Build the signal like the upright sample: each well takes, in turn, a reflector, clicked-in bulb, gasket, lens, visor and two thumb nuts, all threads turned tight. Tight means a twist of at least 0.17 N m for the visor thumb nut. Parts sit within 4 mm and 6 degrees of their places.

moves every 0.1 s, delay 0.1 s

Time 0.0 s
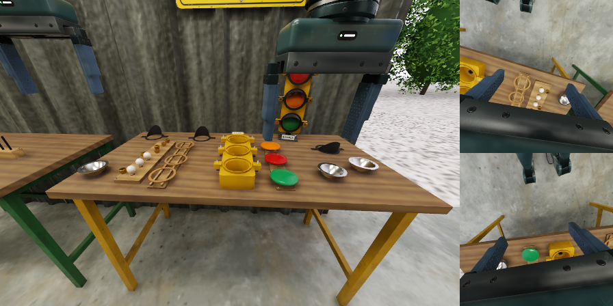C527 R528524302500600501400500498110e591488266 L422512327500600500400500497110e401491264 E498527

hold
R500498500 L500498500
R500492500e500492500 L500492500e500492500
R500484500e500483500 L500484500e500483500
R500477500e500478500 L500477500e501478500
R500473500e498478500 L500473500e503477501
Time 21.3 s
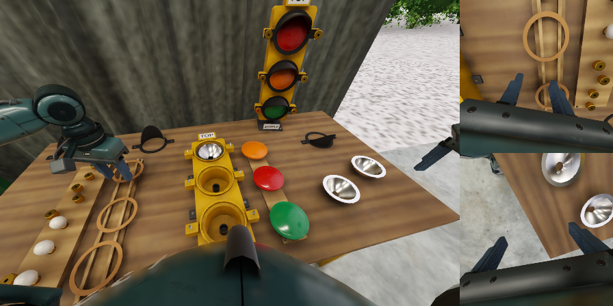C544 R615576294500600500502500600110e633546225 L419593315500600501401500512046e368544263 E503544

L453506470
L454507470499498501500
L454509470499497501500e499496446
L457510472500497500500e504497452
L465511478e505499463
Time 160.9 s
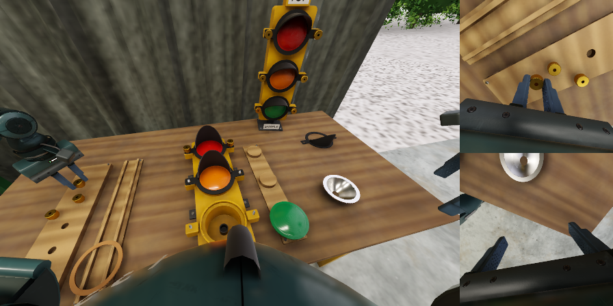C544 R615577294500600500566500575110e633545225 L384603320500600500453500412023e365543247 E503544

L553482499499498500500
L554485498499497500500
L554486498e508484527
L555486499500498499500e510481530
L555487499500497499500e514481534
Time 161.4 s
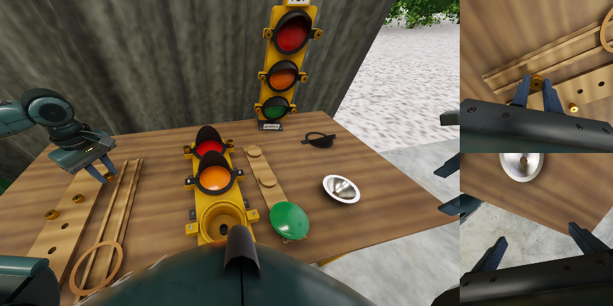C544 R615577294500600500566500575110e633545225 L414594319499600500456500410023e367537258 E503544

L555489499500497500500e517481536
L555490499500497500500e522482539
L555490499e526481539
L554492499500498499500e530481538
L555493499500497499500e535483538
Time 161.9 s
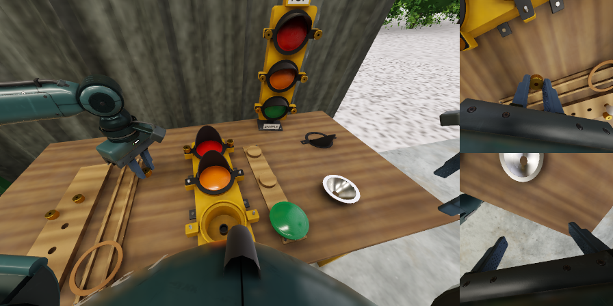C544 R615577294500600500566500575110e633545225 L444588319499600500460500408023e378527278 E503544

L553495499500497500500e536486535
L543500500500498500500e532490528
L528503500
L514503500500499499500
hold
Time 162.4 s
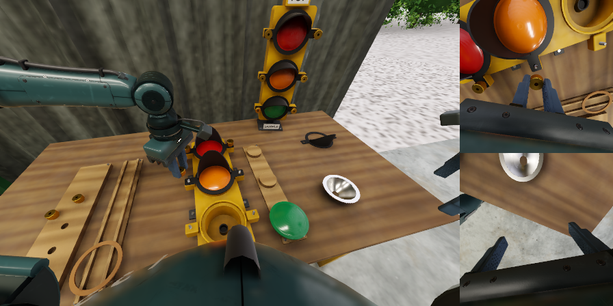C544 R615577294500600500566500575110e633545225 L466588318499600500464500407023e395520295 E503544

hold
hold
L504508500
L507516499
L505517500
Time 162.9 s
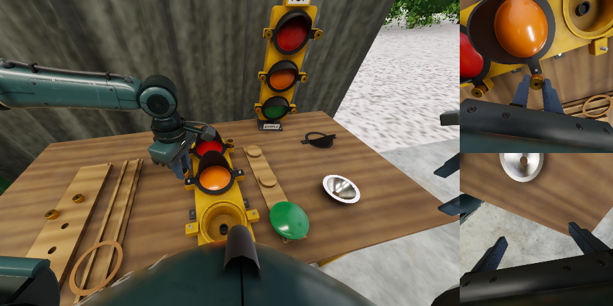C544 R615577294500600500566500575110e633545225 L468590318500600500464500407023e396520296 E503544

L502512500
L500506500
hold
hold
hold
L500502500
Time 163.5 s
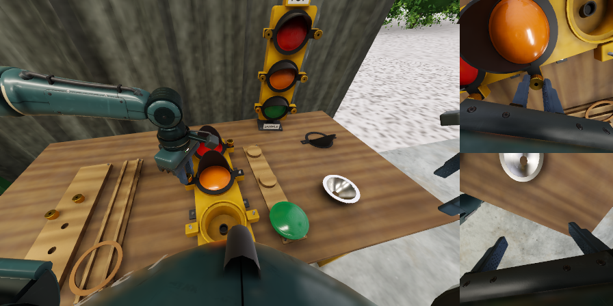C544 R615577294500600500566500575110e633545225 L469595318500600500464500407023e398523298 E503544

L500504500500504500500
L500504501500523500500
L499503501500544500500e500503501
L499503501500554500500
L499503501500557500500
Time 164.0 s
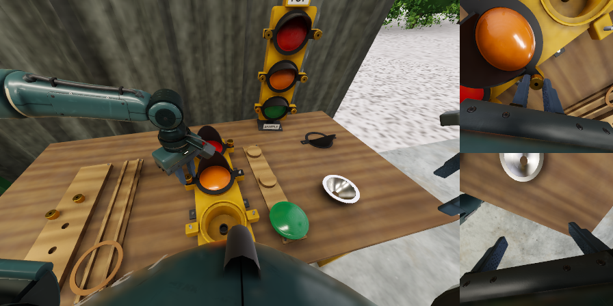C544 R615577294500600500566500575110e633546225 L469595318500600500428500430023e398524298 E503544

L499503501500557499500e499505500
L499503501500556499500
L499503501500556499500
L499503501500557499500e499503500
L499502501500557500500
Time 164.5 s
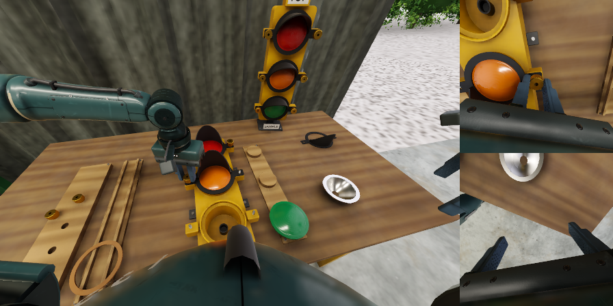C544 R615577294500600500566500575110e633545225 L469595318500600500404500527023e397526299 E503544

L500502501500556500500
L500502501500556499500
L500502501500556499500e499504500
L500502501500556500500
L500502501500556500500
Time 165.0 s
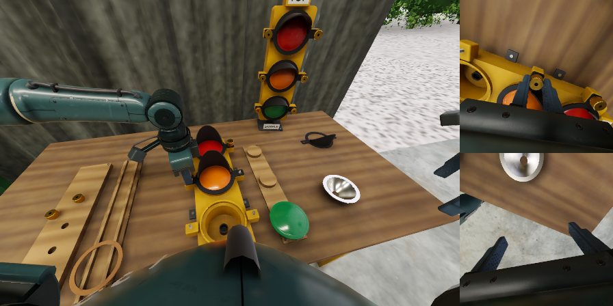C544 R615577294500600500566500575110e633545225 L469595318500600500474500596023e397528299 E503544

L500502501500557499500e499503500
L500502501500556499500
L500502501500556500500
L500502501500557500500e500504501
L500502501500556499500
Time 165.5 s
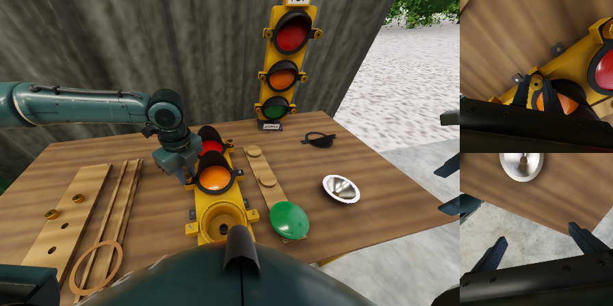C544 R615577294500600500566500575110e633545225 L469595318500600500571500571023e397530299 E503544

L500502501500556499500e500502500
L499502500500557499500
L499502500500557499500
L499502500500556499500e498503499
L499502501500556499500
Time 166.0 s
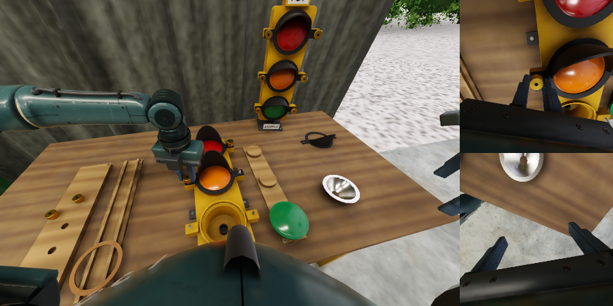C544 R615577294500600500566500575110e633545225 L469595318500600500597500475023e396532299 E503544

L499502501500557500500
L499502501500553500500e499502500
L499502501500533500500
hold
hold
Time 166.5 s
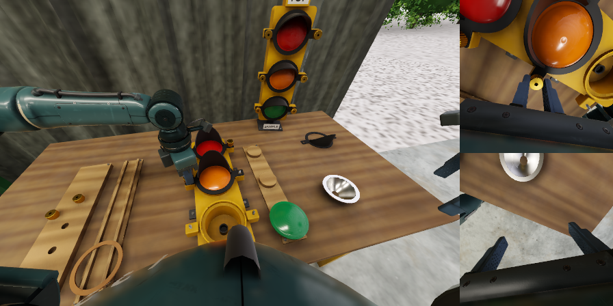C544 R615577294500600500566500575110e633545225 L469595318500600500548501412023e396532299 E503544

L499502501499501500500
hold
L499502501500500500500
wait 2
L499502501500499500510
L499502501500495500507
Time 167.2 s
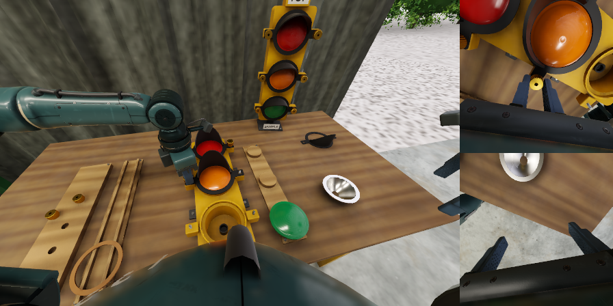C544 R615577294500600500566500575110e633545225 L469595318500600500548500412023e396532299 E503544

L499501500500476500500
L500500500500456500500
L501500500500447501500e500494500
L500500500500444501500
L500499500500444500500
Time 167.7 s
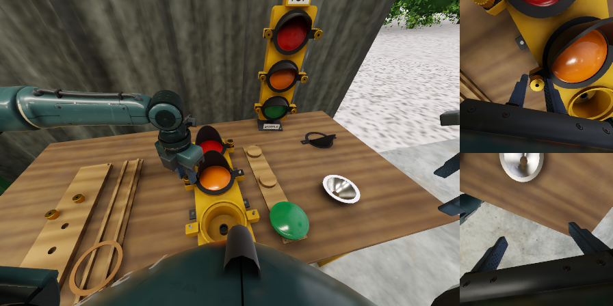C544 R615577294500600500566500575110e633545225 L469596318499600500591500460030e396532299 E503544

L500500500500444500500
L500500500500444501500e500497500
L500500500500444501500
L501500500500444501500e500496500
L500500500500444500500
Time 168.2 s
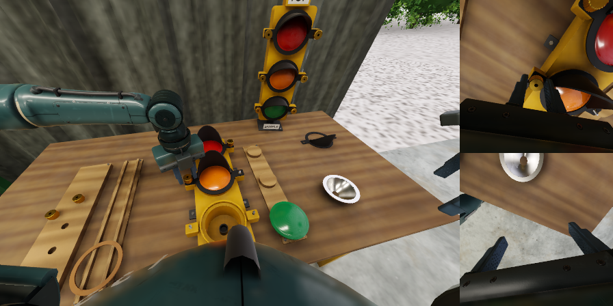C544 R615577294500600500566500575110e633545225 L469596318500600500581500559030e396531299 E503544

L500500500500444500500e500495499
L500500500500444501500
L500500500500444501500
L500500500500444501500e501496500
L500500500500444500500
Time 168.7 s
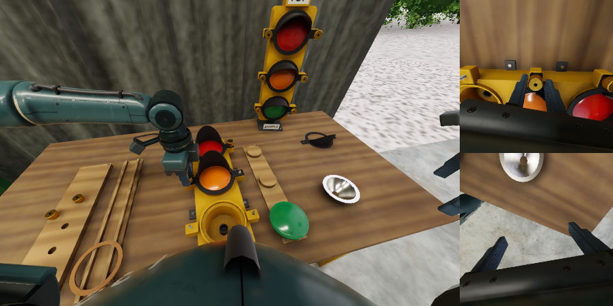C544 R615577294500600500566500575110e633545225 L469596318500600500489500599030e397529299 E503544

L500500500500444500500
L500500500500445500500e500496499
L500500500500444501500
L500500500500444501500
L500500500500444500500e500496499
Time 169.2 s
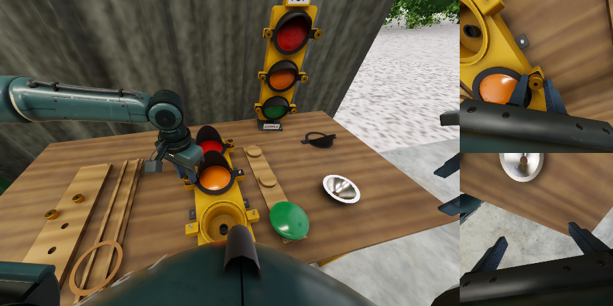C544 R615577294500600500566500575110e633545225 L469596318499600500409499541030e397527299 E503544

L500500500500444500500
L500500500500444500500
L500500500500443501500e502495500
L500500500500448501500
L501500500500467500500
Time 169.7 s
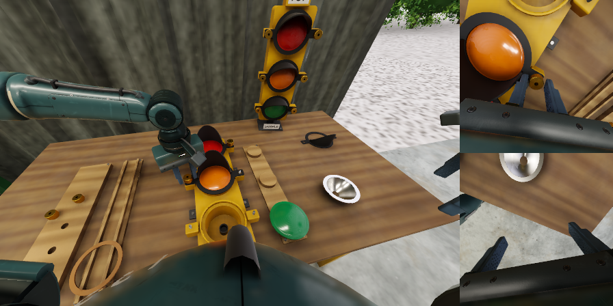C544 R615577294500600500566500575110e633545225 L469596318499600500419499442030e398525298 E503544

hold
hold
L500500500500500500470
hold
hold
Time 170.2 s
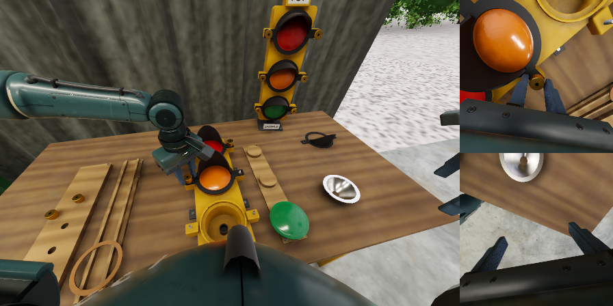C544 R615577294500600500566500575110e633545225 L469596318500600500431500427024e398524298 E503544

L500500500
L500500500500504500500
L500500500500523500500e500500500
L500500500500544499500
L500500500500555499500e499503500
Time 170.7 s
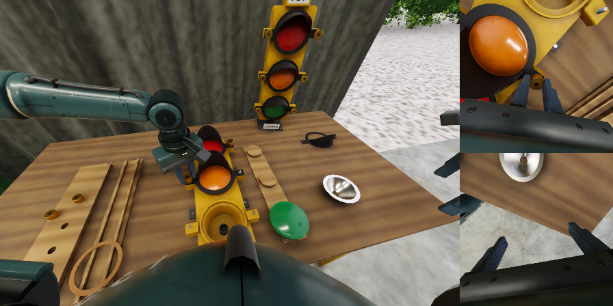C544 R615577294500600500566500575110e633545225 L469596318499600500416499445023e398524298 E503544

L500500500500556499500
L500500500500556499500
L500500500500555499500e499503500
L499500500500556499500
L499500500500556499500
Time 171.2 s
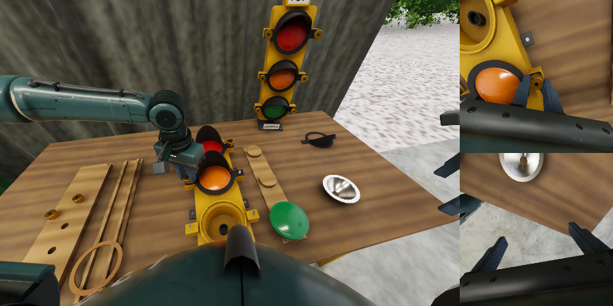C544 R615577294500600500566500575110e633545225 L469596318499600500410499544023e397527299 E503544

L499500500499556499500e499504500
L499500500499556499500
L499500500500556500500
L499500500500556500500e499502500
L498500501500556500500
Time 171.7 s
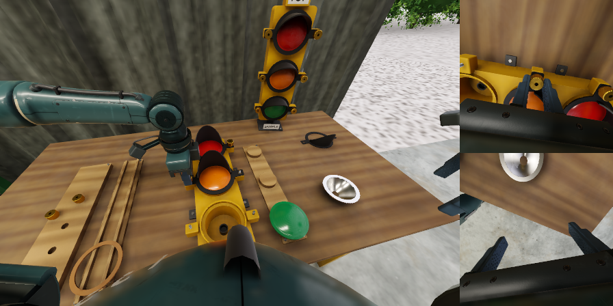C544 R615577294500600500566500575110e633545225 L469596318500600500494500600023e397529299 E503544

L498500501500556499500
L498500501500556499500e499501499
L499500501500555500500
L499500501500556500500
L499499502500557500500e499502500
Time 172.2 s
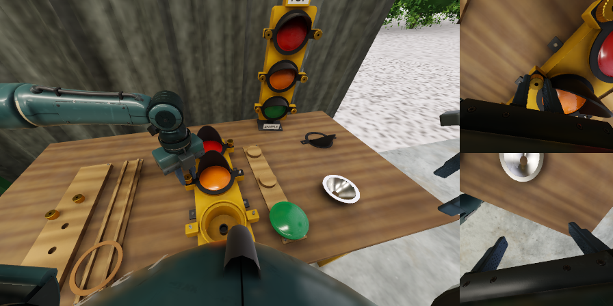C544 R615577294500600500566500575110e633545225 L469596317500600500583500555023e397530299 E503544

L499499502500556499500
L499499502500556499500
L499499502501556499500e498501499
L499499502501556499500
L500499502500556499500
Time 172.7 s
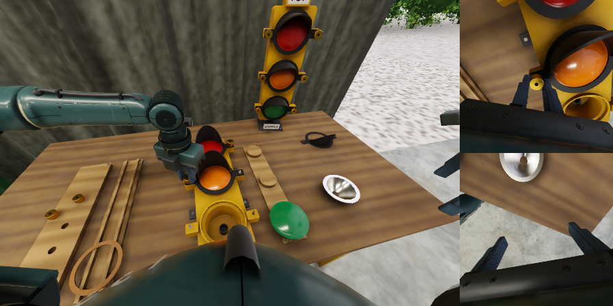C544 R615577294500600500566500575110e633545225 L469596317499600500589501455023e396532299 E503544

L500499502500552499500e500501500
L500499502500533499500
L500499501500511499500
hold
hold
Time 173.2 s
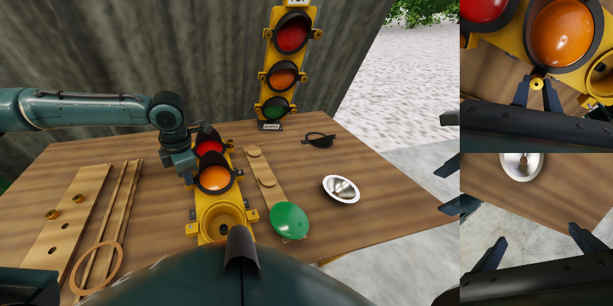C544 R615577294500600500566500575110e633545225 L469596317499600500548500412023e396533299 E503544

L500499501500499499510
L500499501500495499507
L500499501500476500500
L500500500500455500500
L500500500500446500500e500495499
L500500500500444500500
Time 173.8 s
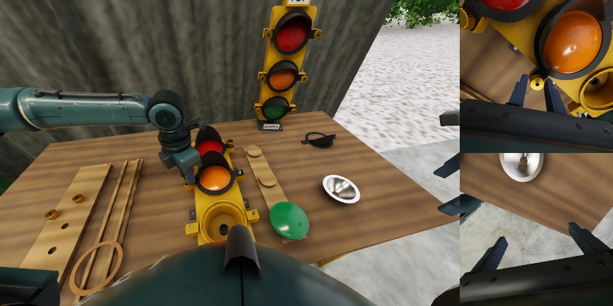C544 R615577294500600500566500575110e633545225 L469596318500600500575500434030e396533299 E503544

L501500500500444501500
L501501500500444501500
L500500500500444500500e500495499
L500500500500444500500
L500500500500444501500
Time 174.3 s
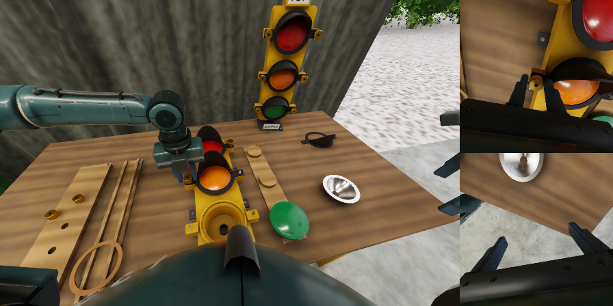C544 R615577294500600500566500575110e633545225 L469596318500600500595500531030e396531299 E503544

L500500500500444501500
L500500500500445500500e500496499
L500500500500444500500
L500500500500444501500
L500500500500443501500
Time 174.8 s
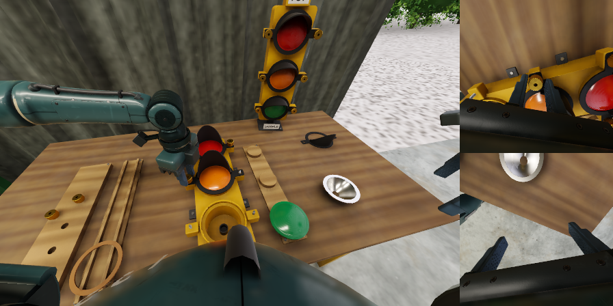C544 R615577294500600500566500575110e633545225 L469596318500600500521500598030e397529299 E503544

L500500500500443500500e500495499
L500500500500444500500
L500500499500444500500
L500500500500444501500e501496500
L500500500500444501500
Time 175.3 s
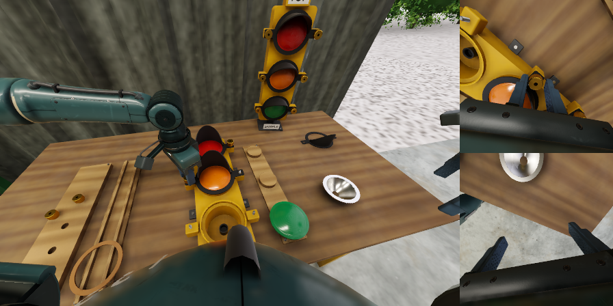C544 R615577294500600500566500575110e633545225 L469596318500600500425500567030e397528299 E503544

L500500500500444500500
L500500500500444500500e500495499
L500500500500444500500
L500500500500444501500
L500500500500447500500e501495499
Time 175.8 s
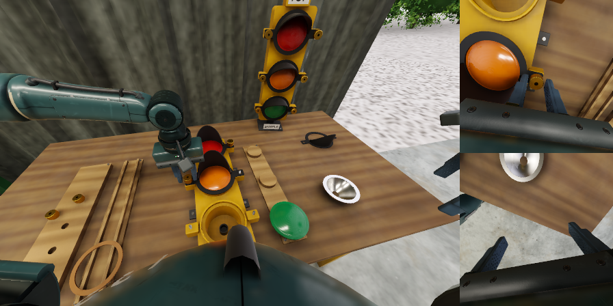C544 R615577294500600500566500575110e633545225 L469596318500600500405500469030e398526299 E503544

L500499500500467500500
hold
L500500500
L500500500500500500470
hold
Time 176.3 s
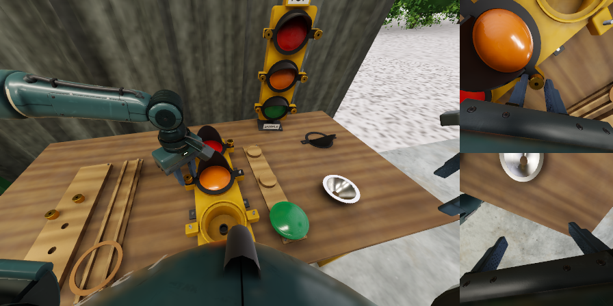C544 R615577294500600500566500575110e633545225 L469596318500600500432500427030e398524298 E503544

L500500500
hold
L500500500500504500500
L500500500500523500500
L500500500500544499500
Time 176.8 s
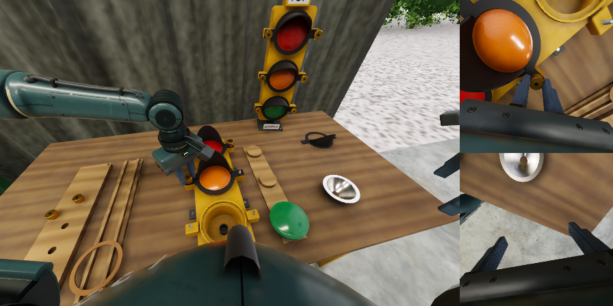C544 R615577294500600500566500575110e633545225 L469596318500600500430500428023e398524298 E503544

L500500500500554499500e499503500
L500500500500556499500
L500500500500556499500
L499500500500556499500e499505500
L499500500500556499500
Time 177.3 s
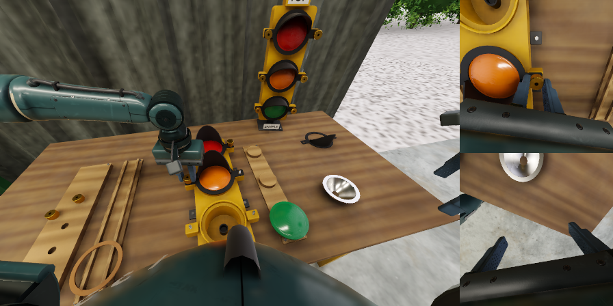C544 R615577294500600500566500575110e633545225 L469596318499600500401499515023e397527299 E503544

L499500500500556499500e498502499
L499500500500556499500
L499500500500556499500
L499500500499556499500e500502500
L499500501499557500500
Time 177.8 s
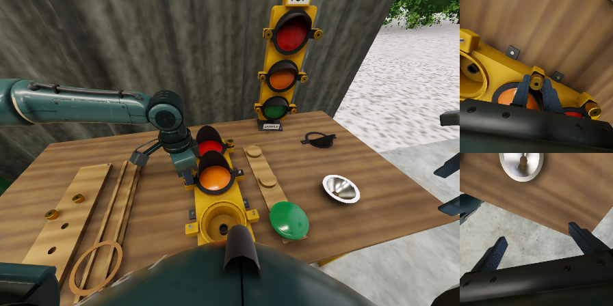C544 R615577294500600500566500575110e633545225 L469596318500600500462500593023e397529299 E503544

L499500501500556500500
L499500501500556500500
L499500501500556500500e499502500
L499500501500555499500
L499500501500556499500e499501499
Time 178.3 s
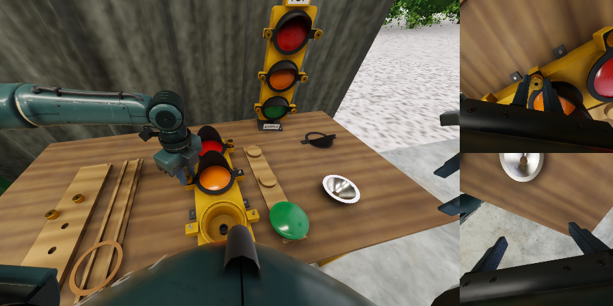C544 R615577294500600500566500575110e633545225 L469596318500600500562500578023e397530299 E503544

L499500501500557499500
L499500501500556500500
L499500501500555499500e500503500
L499500501500555499500
L499500501500556499500e498501499
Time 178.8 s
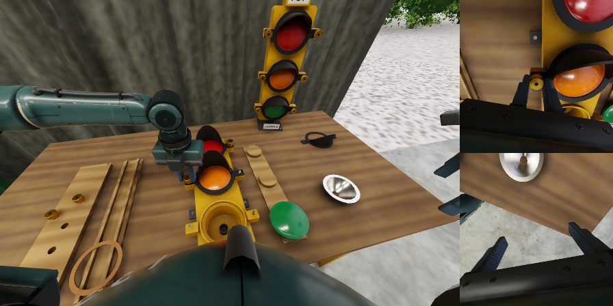C544 R615577294500600500566500575110e633545225 L469596317499600500599500486023e396532299 E503544

L499500501500556499500
L500500501500552499500
L500500501500533499500
L500499501500512499500
hold
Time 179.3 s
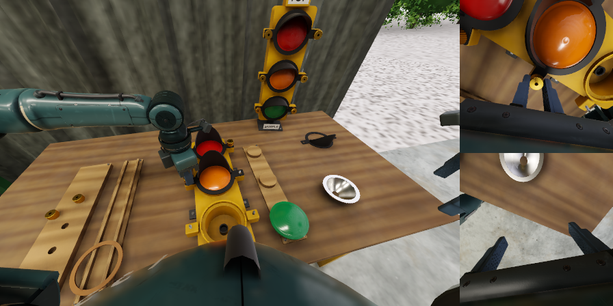C544 R615577294500600500566500575110e633545225 L469596318499600500550501413023e396533299 E503544

hold
L500499501500499499510
L500499501500494500507
L500500501500475500500e501496500
L500500500500455500500
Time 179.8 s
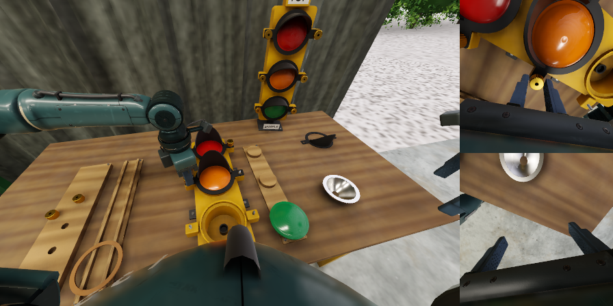C544 R615577294500600500566500575110e633545225 L469596318499600500551501414030e396533299 E503544

L500500500500446500500
L500500500500444500500e499496499
L500500500500444500500
L500500499500444500500
L500500499500444500500e502497500
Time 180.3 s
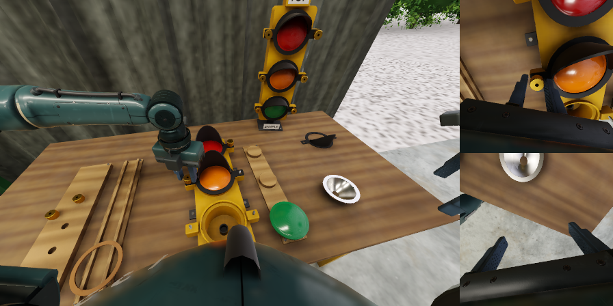C544 R615577294500600500566500575110e633545225 L469596318500600500600500491030e396531299 E503544

L500500500500444501500
L500500500500444501500
L500500500500444500500e502497500
L500500500500443500500
L500500500500444500500
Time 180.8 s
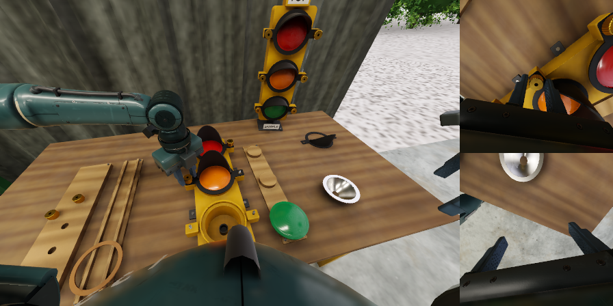C544 R615577294500600500566500575110e633545225 L469596318500600500558500582030e396530299 E503544

L500500500500445500500e502496500
L500500500500445501500
L500500500499445501500
L500500500500443500500e502497500
L500500500500443500500
